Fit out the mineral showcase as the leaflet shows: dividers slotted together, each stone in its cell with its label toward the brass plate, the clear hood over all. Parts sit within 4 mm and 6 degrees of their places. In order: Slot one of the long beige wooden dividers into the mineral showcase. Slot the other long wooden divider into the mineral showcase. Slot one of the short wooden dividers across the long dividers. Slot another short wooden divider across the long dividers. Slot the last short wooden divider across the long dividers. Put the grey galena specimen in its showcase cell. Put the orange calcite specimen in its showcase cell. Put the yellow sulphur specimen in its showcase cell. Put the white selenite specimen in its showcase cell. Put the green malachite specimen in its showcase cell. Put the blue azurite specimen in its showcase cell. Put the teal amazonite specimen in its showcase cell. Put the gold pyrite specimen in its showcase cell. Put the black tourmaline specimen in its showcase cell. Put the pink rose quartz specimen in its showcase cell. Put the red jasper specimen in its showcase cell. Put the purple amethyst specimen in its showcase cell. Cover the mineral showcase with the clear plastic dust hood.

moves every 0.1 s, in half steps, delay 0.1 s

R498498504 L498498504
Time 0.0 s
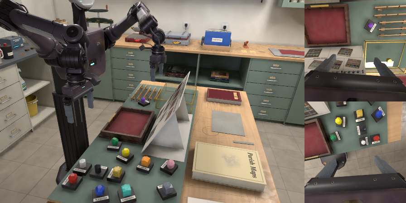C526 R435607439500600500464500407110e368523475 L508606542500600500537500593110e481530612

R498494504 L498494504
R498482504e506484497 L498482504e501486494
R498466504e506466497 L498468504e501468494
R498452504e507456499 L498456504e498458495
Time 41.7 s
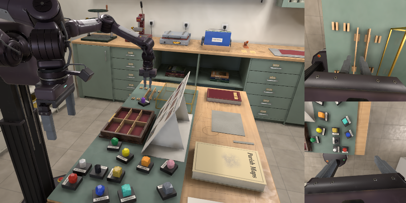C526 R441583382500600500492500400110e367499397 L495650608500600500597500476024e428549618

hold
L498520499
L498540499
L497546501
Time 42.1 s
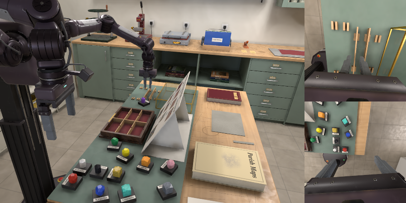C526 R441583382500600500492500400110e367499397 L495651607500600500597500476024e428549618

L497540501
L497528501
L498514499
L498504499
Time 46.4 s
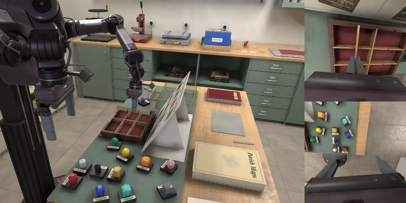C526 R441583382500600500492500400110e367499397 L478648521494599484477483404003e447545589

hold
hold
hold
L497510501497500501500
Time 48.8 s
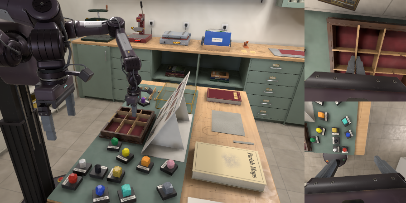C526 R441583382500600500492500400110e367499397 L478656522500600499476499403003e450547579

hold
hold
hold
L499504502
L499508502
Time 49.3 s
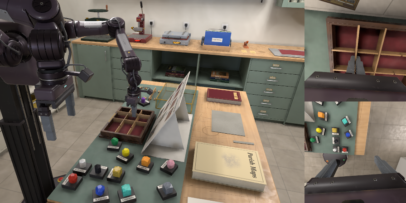C526 R441583382500600500492500400110e367499397 L478656522500600500476500403003e450548579

L497508501
L497506501
hold
L498500504
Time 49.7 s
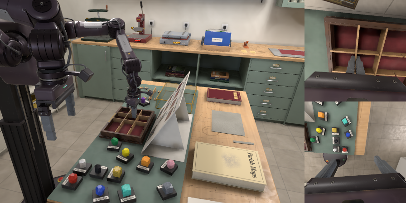C526 R441583382500600500492500400110e367499397 L478658521500600500476500403003e450549578

hold
hold
L499500502500500500510
hold
hold
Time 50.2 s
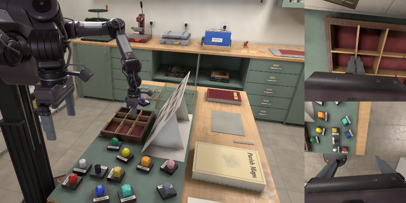C526 R441583382500600500492500400110e367499397 L478658522500600500476500403003e450549579

hold
hold
hold
L496494503
L496476503
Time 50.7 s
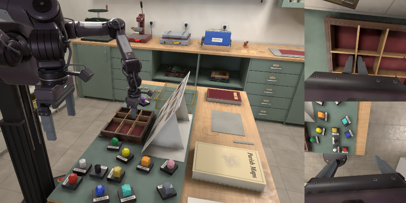C526 R441583382500600500492500400110e367499397 L478658522500600500476500403013e450549578

L498454504500496500511
L501426507500484500500e494460511
L503410520500470500500e488452526
L513430555500458500500
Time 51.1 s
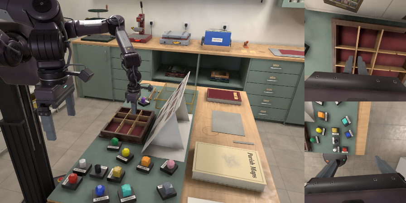C526 R441583382500600500492500400110e367499397 L478649522500600500481500402013e449543581

L526468591500450500500
L531496606499446502500
L533510611499446502500
L531516610500448500500
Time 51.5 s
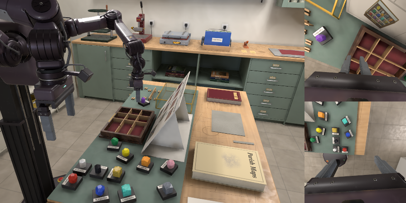C526 R441583382500600500492500400110e367499397 L483639539500600499518499402024e443540595

L530516608501448498500e477512542
L530514608502446501500e478508536
L530514608500446500500
L530516608500448500500
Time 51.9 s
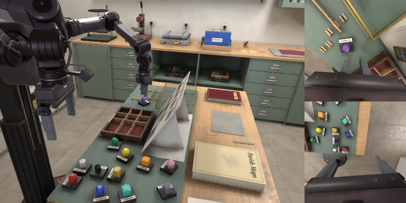C526 R441583382500600500492500400110e367499397 L491643563500600499556500417024e437543606

L532516608500448500500
L531516606501448498500
L527516601503450499500
L525512589502456501500
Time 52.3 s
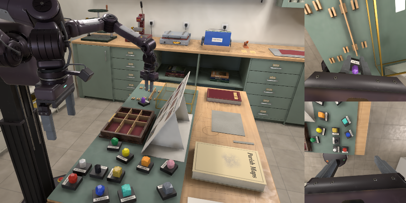C526 R441583382500600500492500400110e367499397 L498647587500600499585499447024e434547612

L520508572500464500500
L513506551501474498500
L508502532501484498500
L501500514
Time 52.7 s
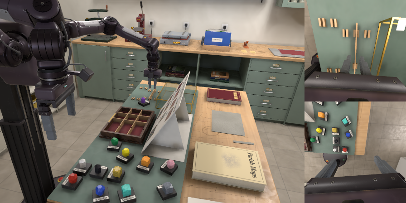C526 R441583382500600500492500400110e367499397 L503649604500600500596500473024e434551611

hold
hold
hold
hold
L498498499500498500500
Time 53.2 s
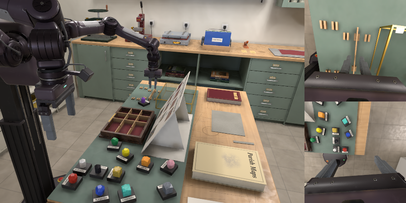C526 R441583382500600500492500400110e367499397 L503650605500600500597500475024e434551611

Le509496491
L496498498
hold
hold
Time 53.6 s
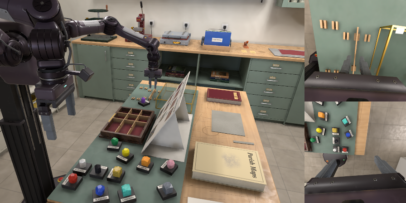C526 R441583382500600500492500400110e367499397 L503649605500600500597500476024e434550611

hold
L497520501
L497540501500502500500
L497546501
L498542499
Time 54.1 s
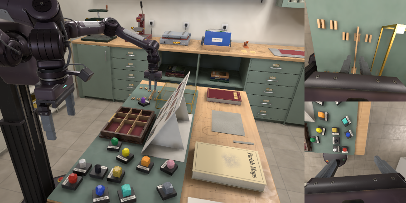C526 R441583382500600500492500400110e367499397 L503654605500600500597500476024e435553610

L496528500
L496514500
L497504501
hold
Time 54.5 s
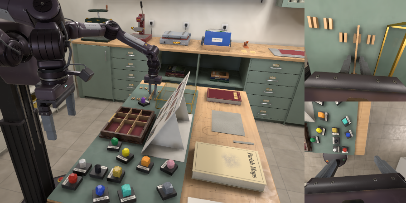C526 R441583382500600500492500400110e367499397 L503661605500600500597500475024e436556608

hold
L497500501500500500476
hold
hold
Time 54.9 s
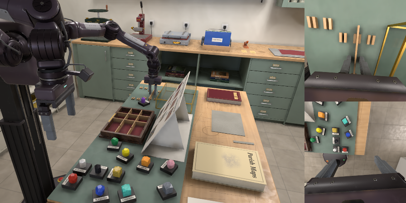C526 R441583382500600500492500400110e367499397 L503661605500600500597500475024e437557608

hold
hold
hold
hold
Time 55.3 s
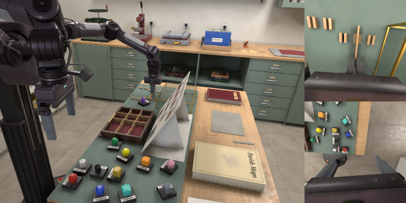C526 R441583382500600500492500400110e367499397 L503661605500600500597500475004e437557608

hold
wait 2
L496474498
L495450497500502500500
L490424485499516497500
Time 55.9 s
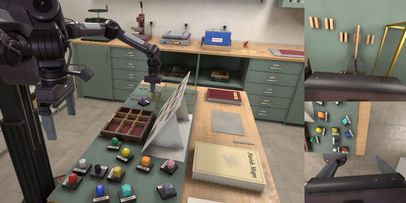C526 R441583382500600500492500400110e367499397 L503658605500600500597500475003e436556608

L480414469497530496500
L464436437497538496500e479456523
L449470409496540498500e486476513
L445492395496542498500e492490507
